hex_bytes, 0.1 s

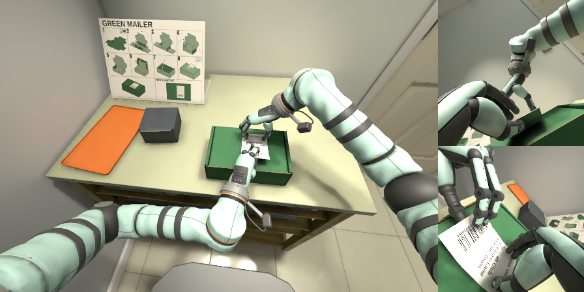R 101 420 359, 0 100 0, -98 0 20, 40, tips 13 13 104, 18 65 105, 3 65 105. L 89 402 278, 44 52 74, 1 82 -58, 11, tips 13 -28 104, 17 -51 105, 3 -52 105. Base. Head 7 43. Camera 1329, -2 79 61, 100 2 0

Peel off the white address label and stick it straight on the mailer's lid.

8008008008008008007C9800800800800800800800800800800800800800800800DBA800800800800800800800800800800800800800800
